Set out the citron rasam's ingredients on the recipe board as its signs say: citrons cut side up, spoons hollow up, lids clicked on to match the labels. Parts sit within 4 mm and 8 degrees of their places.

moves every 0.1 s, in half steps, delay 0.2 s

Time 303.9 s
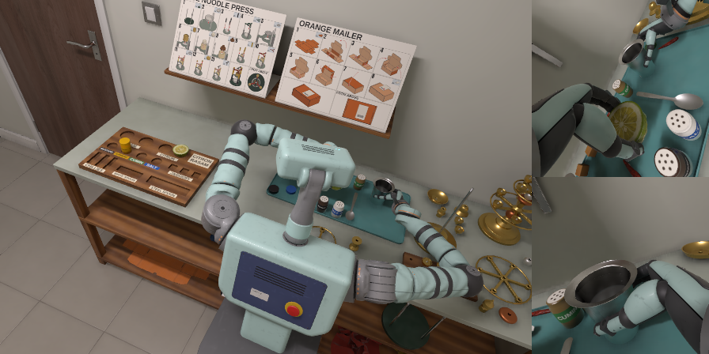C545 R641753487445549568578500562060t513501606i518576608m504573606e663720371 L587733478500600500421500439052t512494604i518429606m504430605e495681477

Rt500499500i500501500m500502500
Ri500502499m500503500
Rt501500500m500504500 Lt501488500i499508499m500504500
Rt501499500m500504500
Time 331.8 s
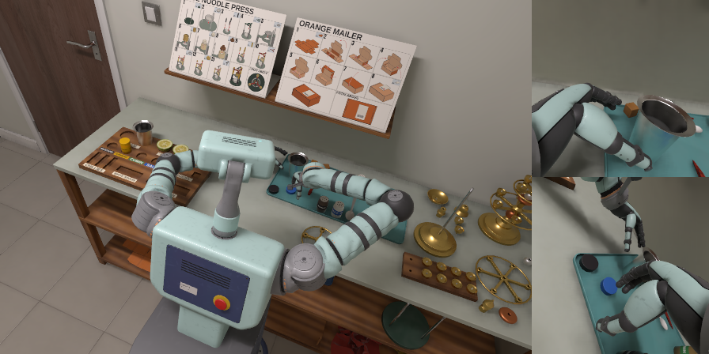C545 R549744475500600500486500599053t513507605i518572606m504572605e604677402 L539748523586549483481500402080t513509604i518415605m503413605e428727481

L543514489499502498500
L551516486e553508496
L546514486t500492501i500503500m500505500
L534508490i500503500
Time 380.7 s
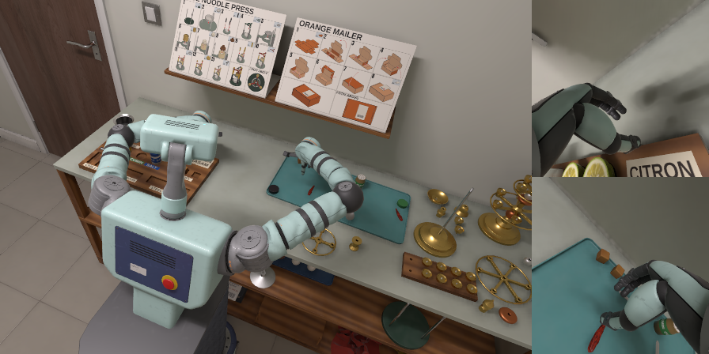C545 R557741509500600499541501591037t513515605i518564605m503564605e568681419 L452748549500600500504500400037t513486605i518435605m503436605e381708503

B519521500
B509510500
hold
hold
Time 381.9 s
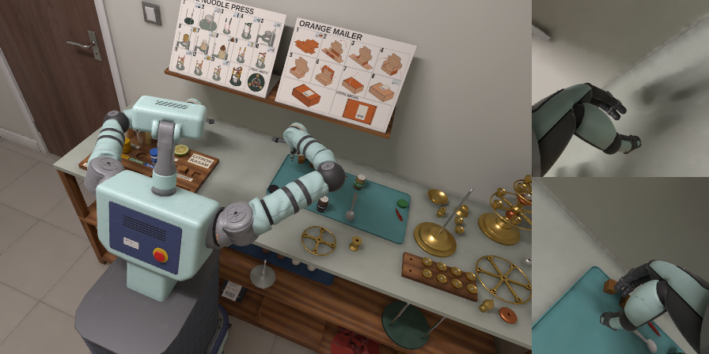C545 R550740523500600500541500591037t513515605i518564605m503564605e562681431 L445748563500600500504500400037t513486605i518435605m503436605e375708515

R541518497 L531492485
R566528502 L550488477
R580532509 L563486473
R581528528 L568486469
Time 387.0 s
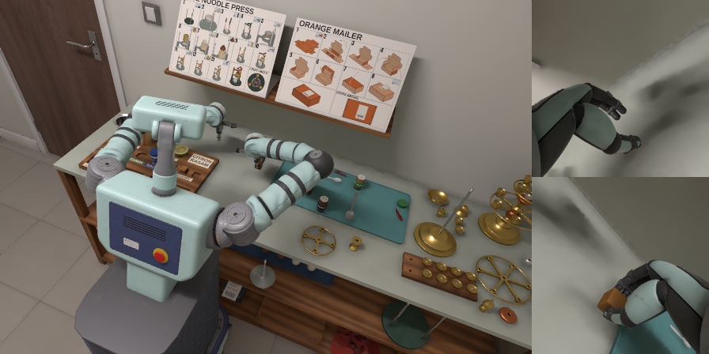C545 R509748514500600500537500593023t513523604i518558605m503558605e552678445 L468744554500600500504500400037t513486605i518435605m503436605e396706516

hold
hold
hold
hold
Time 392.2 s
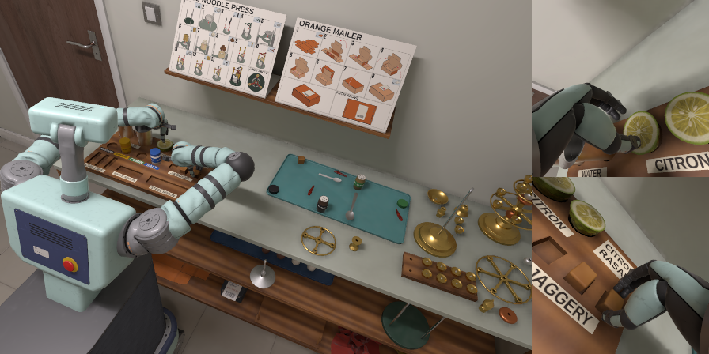C545 R449754505500600500536500593035t512516605i518564606m503564605e494682438 L410744544500600500504500400037t513486605i518435605m503436605e338706506

R583470496
R593478496t500498500i500502500m500502500
R596482497t500492500i500507500m500508500e530502451
R594482498i500507500e525500455
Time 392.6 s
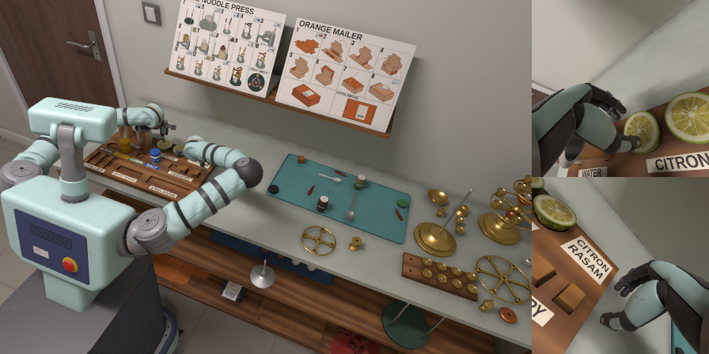C545 R466747505500600500536500593038t512514604i518565606m503565605e502681426 L410744544500600500504500400037t513486605i518435605m503436605e338706506

R593482496
R593482496
R593484496
R593484496
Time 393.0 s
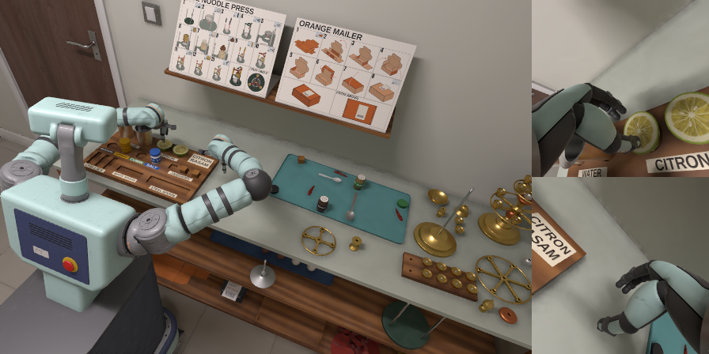C545 R487744505500600500536500593052t512507605i518572606m503572605e508681416 L410744544500600500504500400037t513486605i518435605m503436605e338706506

R593484496
R588482495
R572486496
R551488498
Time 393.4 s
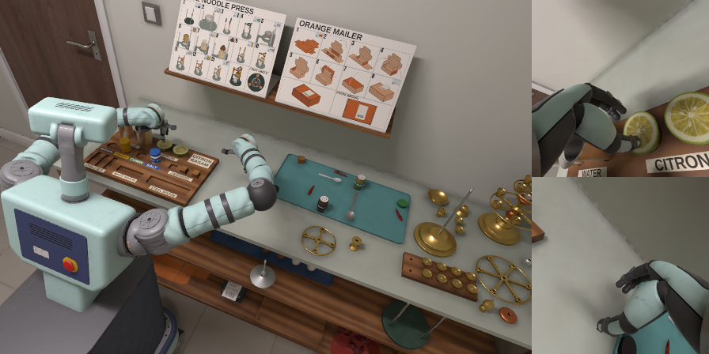C545 R510741504499600500536500593053t512507604i518572606m503572605e510683409 L411744544500600500504500400037t513486605i518435605m503436605e338706506

R525492498
R506494498
hold
hold
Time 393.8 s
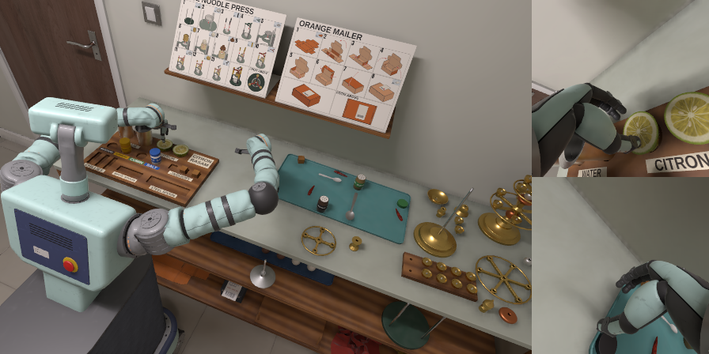C545 R515740504500600500536500593053t512507604i518572606m503572605e511684408 L411744544500600500504500400037t513486605i518435605m503436605e338706506

hold
hold
R494498499
hold
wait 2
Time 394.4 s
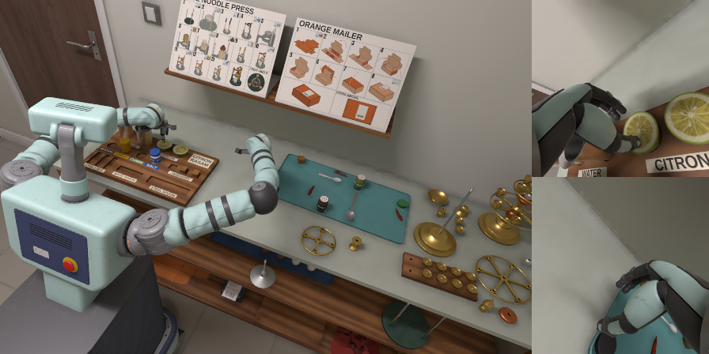C545 R515740504500600500536500593053t512507604i518572606m503572605e511684408 L411744544500600500504500400037t513486605i518435605m503436605e338706506

B500498500
B501493500
B503487500
B505479500
B507471499
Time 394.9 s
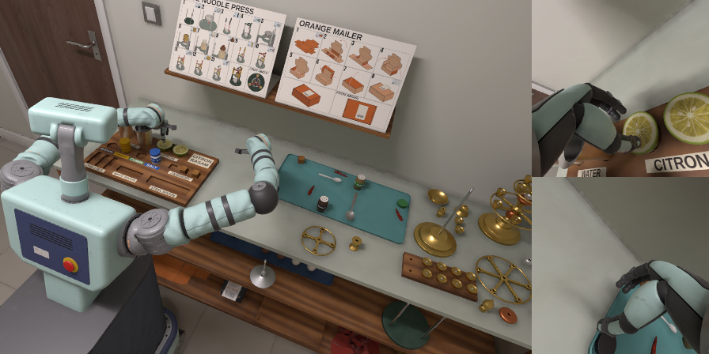C545 R516740504500600500536500593053t512507604i518572606m503572605e514684408 L412744544500600500504500400037t513486605i518435605m503436605e341706505

B509465499
B510459499
B511453499
B512448499
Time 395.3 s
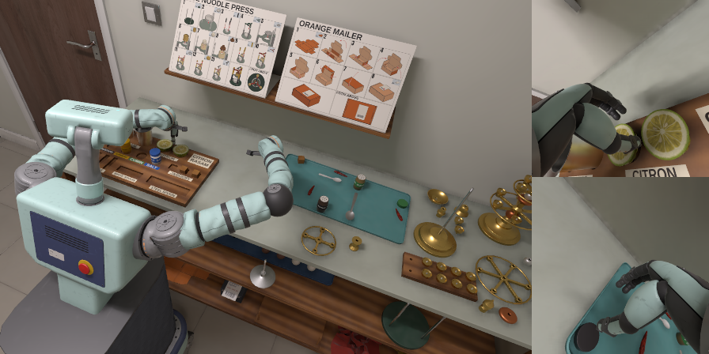C545 R533740502500600500536500593053t512507604i518572606m503572605e529684406 L429744542500600500504500400037t513486605i518435605m503436605e356706503

B513444499
B514439498
B515436498
B515434498
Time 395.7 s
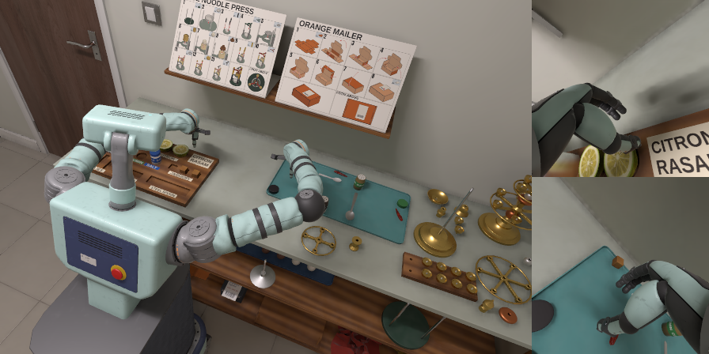C545 R555740498500600500537500593053t512507604i518572606m503572605e554684402 L451744539500600500504500400037t513486605i518435605m503436605e382706500

B516432498
B516431499
B516432499
B516432498
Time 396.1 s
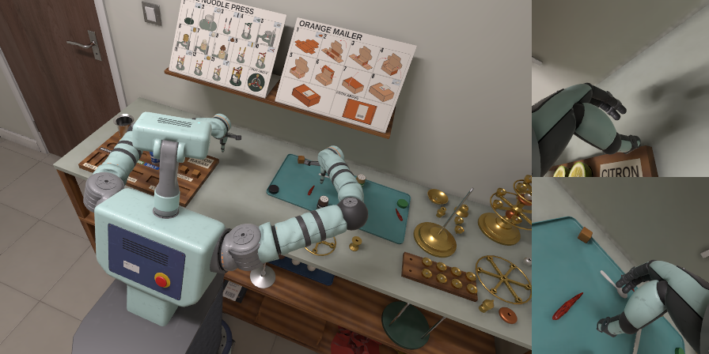C545 R586740493500600500537500593053t512507604i518572606m503572605e585684397 L482744534500600500503500400037t513486605i518435605m503436605e413706496

B515433498
B515436499
B514439499
B513442498
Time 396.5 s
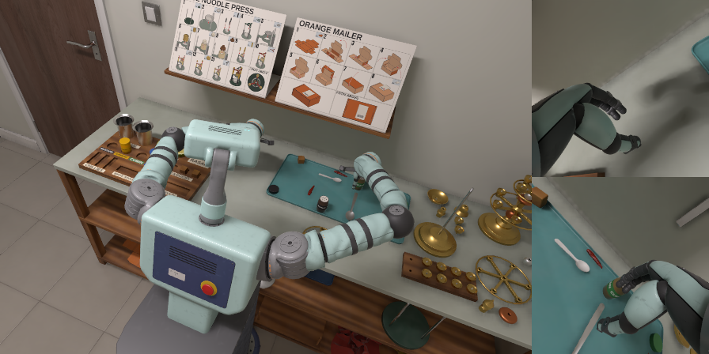C545 R621741487500600500538500593053t512507604i518572606m503572605e615684392 L517744529499600500503500400037t513486605i518435605m503436605e443706492

B512447498
B512452499
B510457499
B508463499
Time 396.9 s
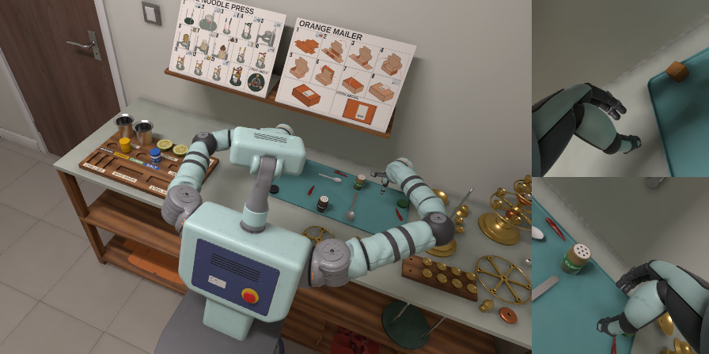C545 R643741483500600500538500592053t512507604i518572606m503572605e639684387 L540744525499600500502500400037t513486605i518435605m503436605e468706488

B507470500
B506477500
B504484500
B502492500
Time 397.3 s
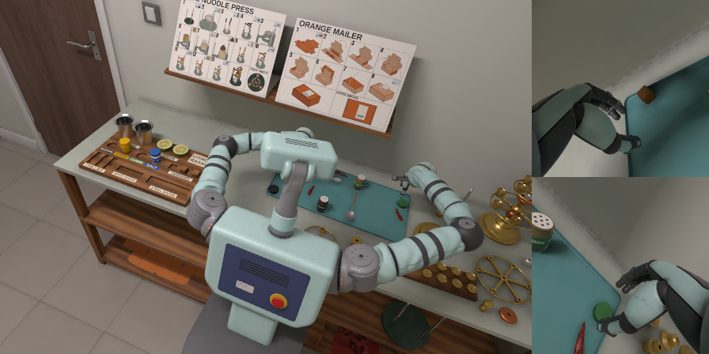C545 R659741481500600500538500592053t512507604i518572606m503572605e653684385 L555744523499600500502500400037t513486605i518435605m503436605e482706486

R494494499
hold
hold
hold
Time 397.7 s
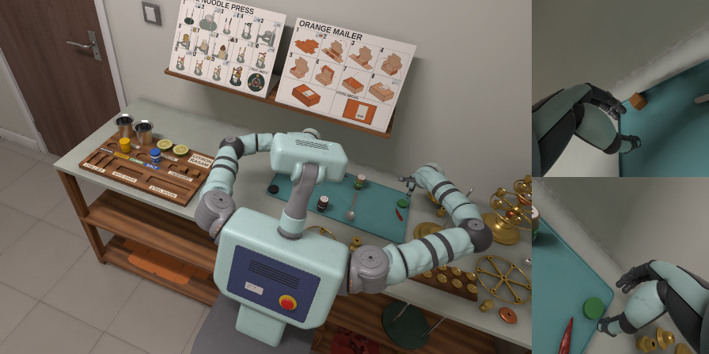C545 R662740480500600500538500592053t512507604i518572606m503572605e655684385 L558744523500600500502500400037t513486605i518435605m503436605e484706486

hold
L500510514
L501520535
L511522557
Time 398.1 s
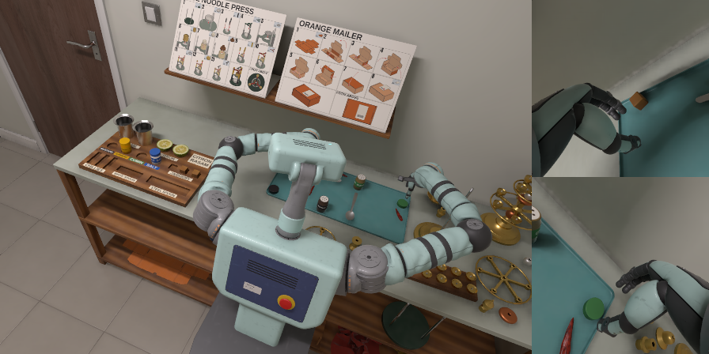C545 R662740480500600500538500592053t512507604i518572606m503572605e655684385 L558745523499600500502500400037t513486605i518435605m503436605e485707486

L520518571
L522510562
L516500547
L508494526
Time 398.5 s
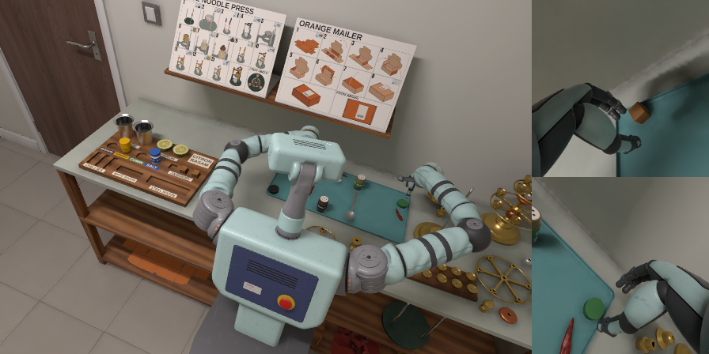C545 R662740481500600500538500592053t512507604i518572606m503572605e655684385 L562750538499600499502499400037t513486605i518435605m503436605e494710484

hold
hold
hold
L496512498
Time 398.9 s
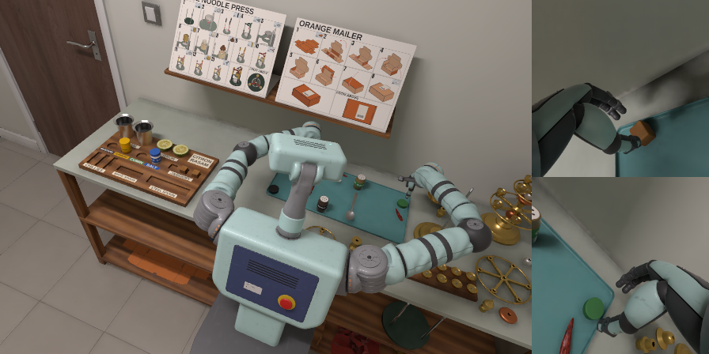C545 R662740480500600500538500592053t512507604i518572606m503572605e655684385 L564750541499600500502500400037t513486605i518435605m503436605e497709483

L496528498
L494536499501498497500
L494534499t500496500i500503500m500503500
L495528496t500493500i500505500m500505500
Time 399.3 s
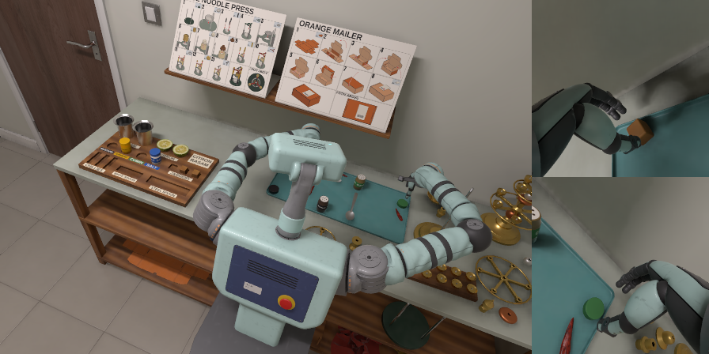C545 R662740480500600500538500592053t512507604i518572606m503572605e655684385 L563754542500600500502500400037t513486605i518435605m503436605e496712483

L498518497i500505500
L498508497t500495500i500505500m500505500
Lt500495500i500505500m500505500
Lt500500499i500501500m501500500
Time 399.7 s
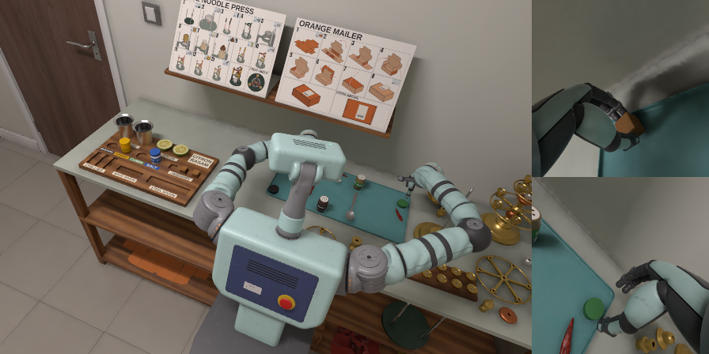C545 R662740480500600500538500592053t512507604i518572606m503572605e655684385 L563760542500600500503500400027t513480605i518440605m503440605e496715483

Lt500495498i500503499m500501499
Lt501489497i500506498m500502499
Lt501486497i500508498m500504499
Li500508498m500504499
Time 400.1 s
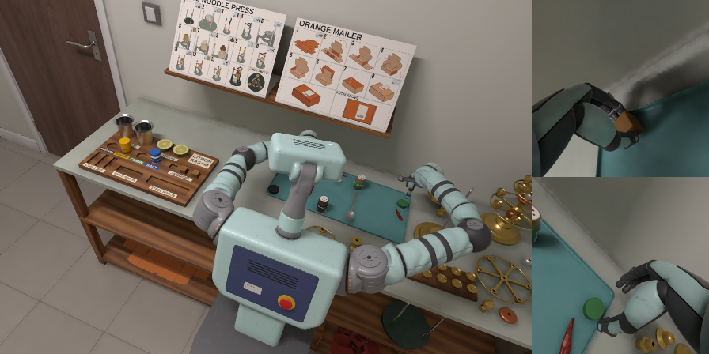C545 R662740480500600500538500592053t512507604i518572606m503572605e655684385 L563761541501600500503500400024t513479604i518442605m503441605e496715483

hold
Li499509498m500504499
hold
hold
L498494497
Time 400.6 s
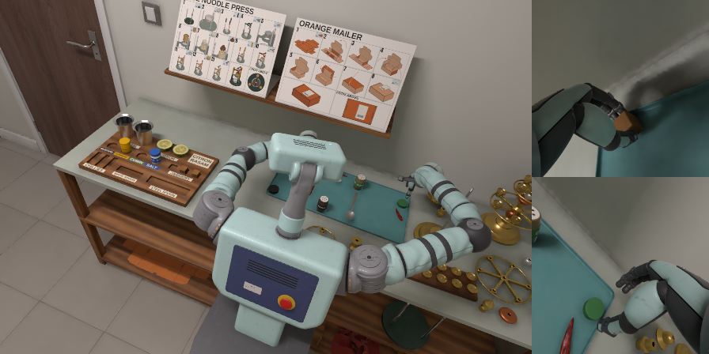C545 R662740480500600500538500592053t512507604i518572606m503572605e655684385 L563761541501600500503500400023t513478604i517442605m503442605e496715483

hold
hold
hold
L493474497
L486454497500502500500
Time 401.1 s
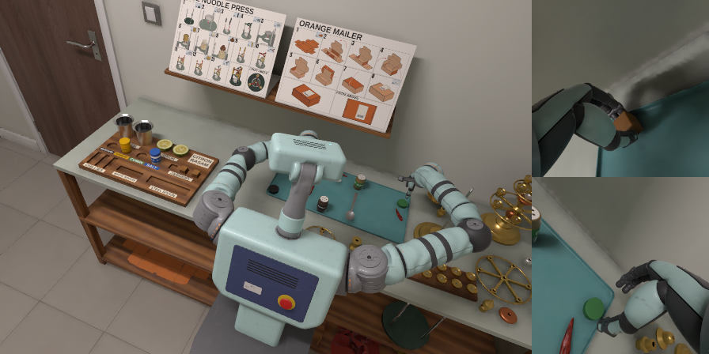C545 R662740480500600500538500592053t512507604i518572606m503572605e655684385 L563760541501600500503500400023t513478604i517442605m503442605e496715483

L455458489500504500500
L419472482500506500500e410490516
L400482479500508500500e391492512
L398486479498510501500
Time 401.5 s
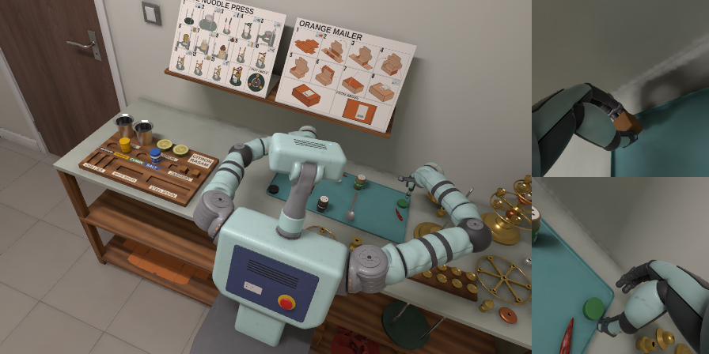C545 R662741480500600500538500592053t512507604i518572606m503572605e655684385 L557753540501600501501501400023t513478604i517442605m503442605e484712485

L398490479498510501500
L398488479498510501500
L398490479498510501500
L398490479498512501500
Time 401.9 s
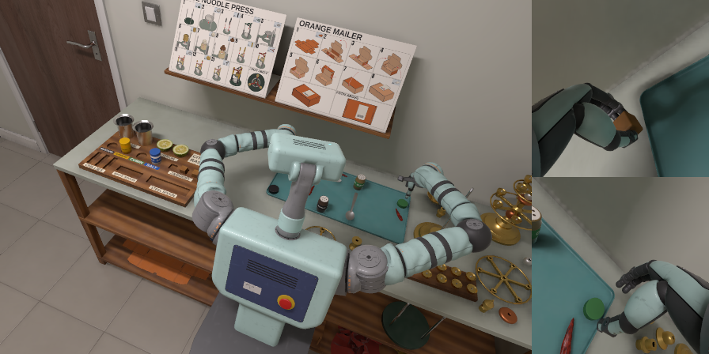C545 R661740480500600500538500592053t512507604i518572606m503572605e655684385 L532751535500600501493501400023t513478604i517442605m503442605e459710484

L398490479498512501500
L398490479498510501500
L398490479498512501500
L398490479498512501500
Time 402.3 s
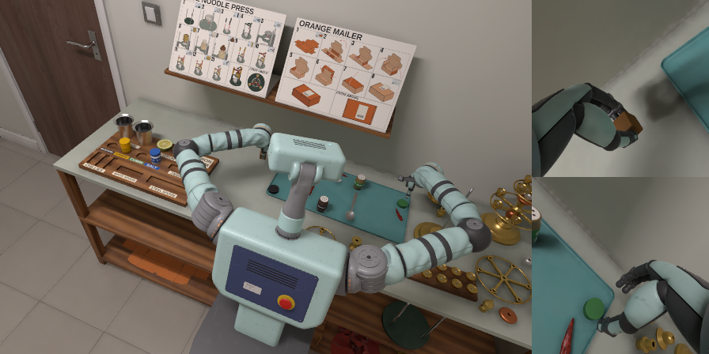C545 R661740480500600500538500592053t512507604i518572606m503572605e655684385 L513749531500600501485501401023t513478604i517442605m503442605e438706476

L399490478498512501500
L399488478500512500500
L400488479500510500500
L400488479498510501500
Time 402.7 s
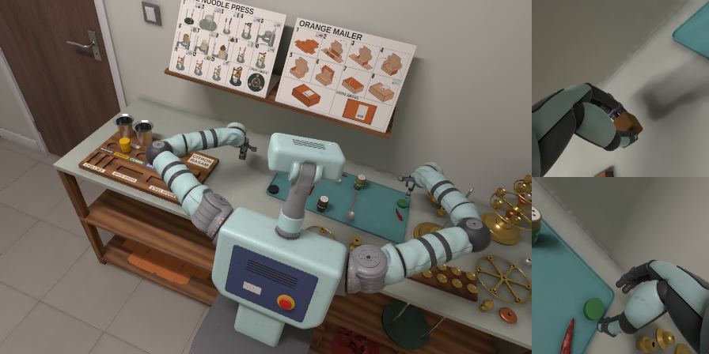C545 R661740480500600500538500592053t512507604i518572606m503572605e655684385 L491748527500600500476500403023t513478604i517442605m503442605e420697461

L400490479498510501500
L400490479500510500500
L402488478500510500500
L405488479498508501500
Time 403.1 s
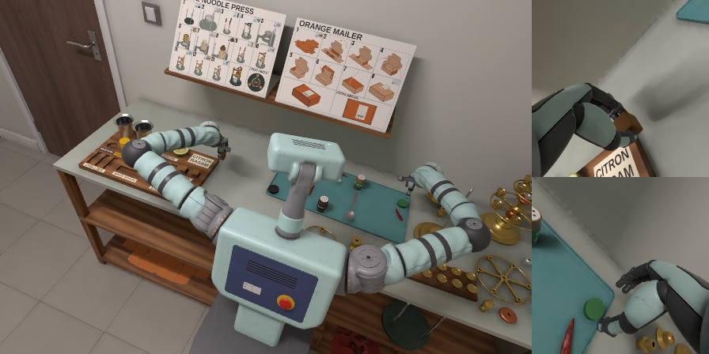C545 R661740480500600500538500592053t512507604i518572606m503572605e655684385 L466746522500600500468501405023t513478604i517442605m503442605e412681444

L421490482498506501500e495474463
L441492486500506500500
L468494492
hold
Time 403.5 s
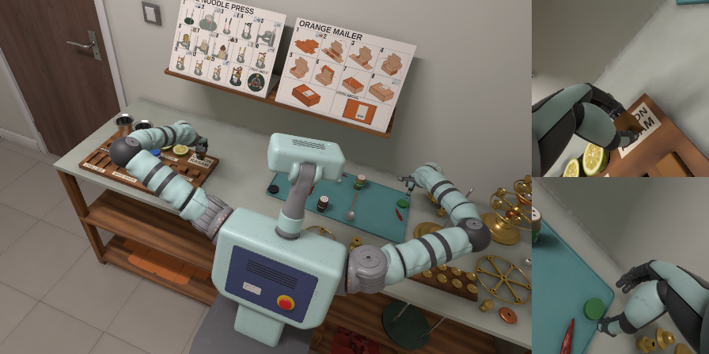C545 R661740480500600500538500592053t512507604i518572606m503572605e655684385 L449744518501600500463501407023t513478604i517442605m503442605e411673434

L499498498
hold
Lt500488497i500508498 B500501500
B499509501
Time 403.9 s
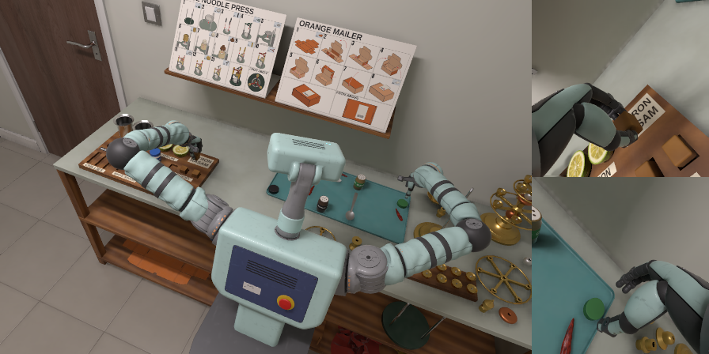C545 R661740481500600500538500592053t512507604i518572606m503572605e655684385 L447744518500600500462500407023t513478604i517442605m503442605e411673433

B497523503
B496532504
B496530504
B497518503
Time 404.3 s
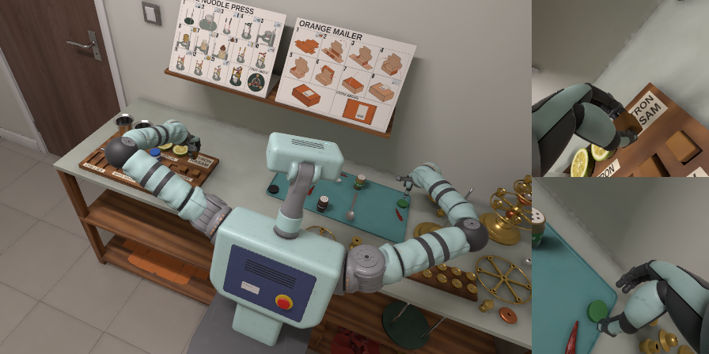C545 R656741482499600500538500593053t512507604i518572606m503572605e647684388 L442743519499600500463500407023t513478604i517442605m503442605e403673435

hold
hold
hold
hold
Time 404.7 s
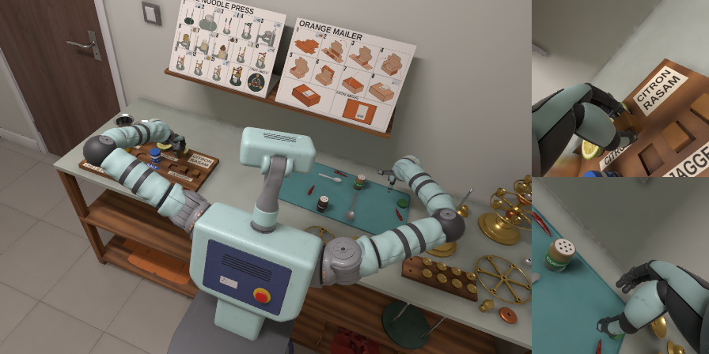C545 R646740486500600500537500593053t512507604i518572606m503572605e642684390 L432744520501600500463500407023t512478604i517442605m503442605e398672435

hold
hold
hold
hold
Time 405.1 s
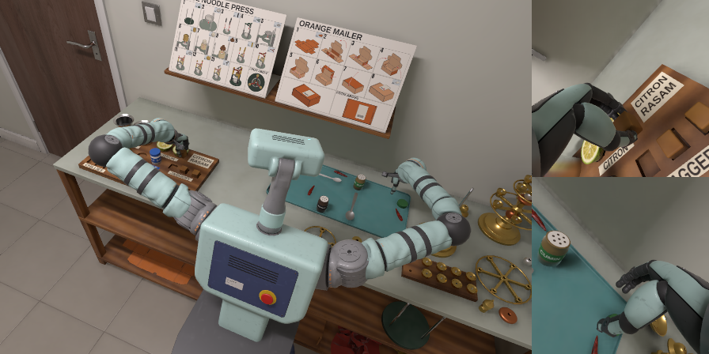C545 R647740486500600500537500593053t512507604i518572606m503572605e642684390 L433744520500600500463500407023t512478604i517442605m503442605e398673435

hold
L482506488
L462514479
L457516478
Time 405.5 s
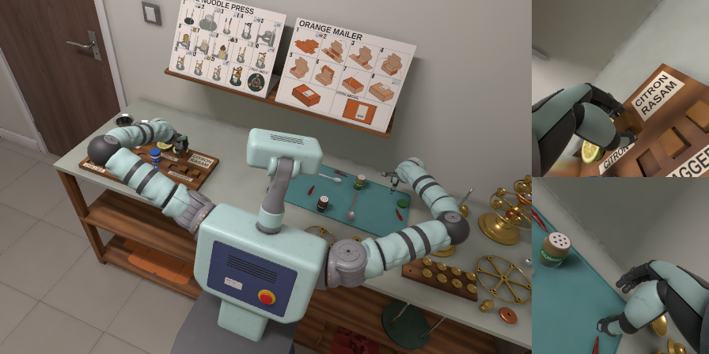C545 R647740485500600500537500593053t512507604i518572606m503572605e642684390 L431745519500600500463500407023t512478604i517442605m503442605e398672434

L460516479
L477508487
L491500494
hold
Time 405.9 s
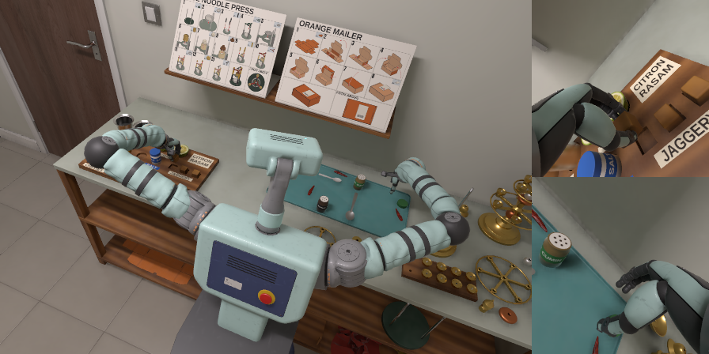C545 R647740485500600500537500593053t512507604i518572606m503572605e642684390 L424749515500600500463501407023t512478604i517442605m503442605e397671431

hold
hold
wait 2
L502498499
hold
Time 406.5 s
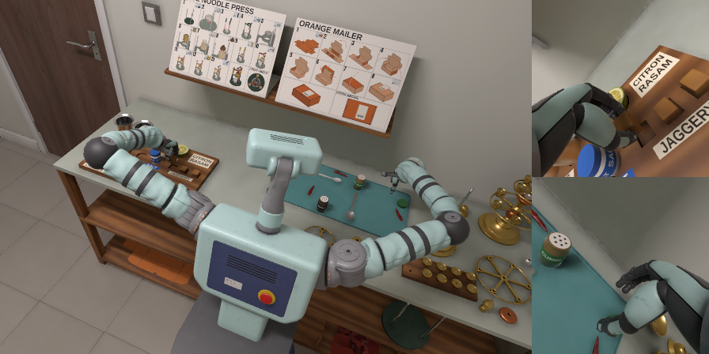C545 R647740485500600500537500593053t512507604i518572606m503572605e642684390 L423749515500600500463500407023t512478604i517442605m503442605e397671431

L501496497
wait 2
L498516497500502500500
L497534495
L498532497500502500500
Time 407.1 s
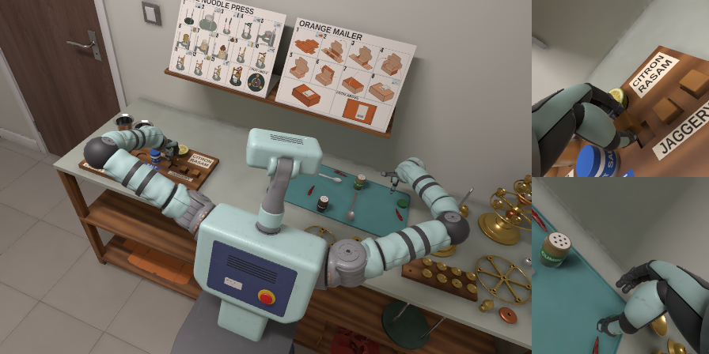C545 R647740485500600500537500593053t512507604i518572606m503572605e642684390 L424750515500600500463500407023t512478604i517442605m503442605e397672432

L498524497
L498518497
L501514497
Lt502488497i500508498m500505498
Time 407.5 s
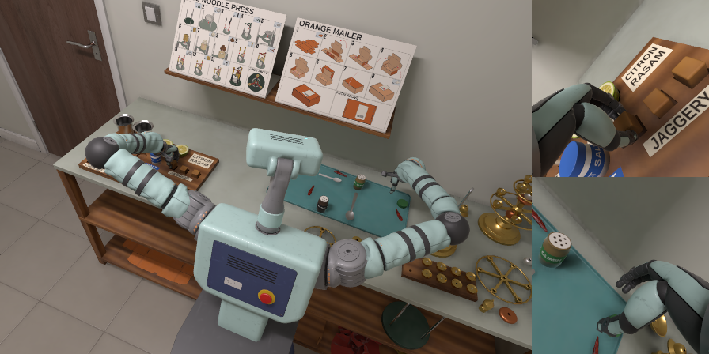C545 R647740485500600500537500593053t512507604i518572606m503572605e642684390 L423757515500600500462500407023t512478604i517442605m503442605e397674434

hold
L499496498
hold
Lt500491498i500506499m500503499
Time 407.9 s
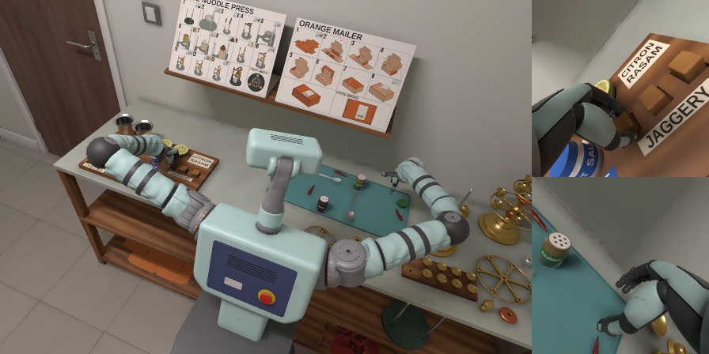C545 R647740485500600500537500593053t512507604i518572606m503572605e642684390 L423758515500600500462500407023t513478604i518442605m503442605e397674435

Lt500497500i500502500m500501500
Lt500501500i500499500m500499500
Lt500501500i500499500m500499500
Lt500501500i500498500m500498500
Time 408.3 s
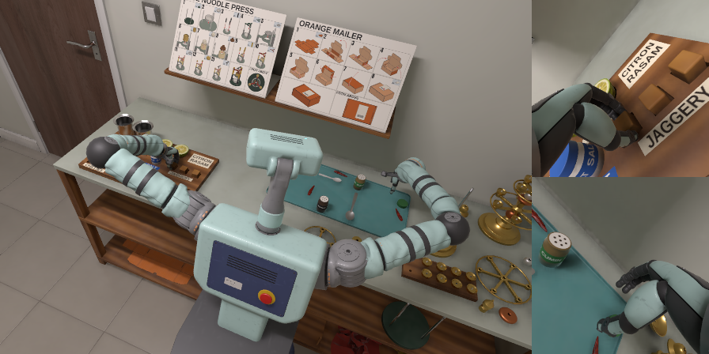C545 R647740485500600500537500593053t512507604i518572606m503572605e642684390 L423758515500600500462500407025t513479605i518442606m503442605e397674435

Lt500502500i500498500m500497500
L501492497t500506500i500495500m500494500
L501472497m500496500
L508454497500502500500
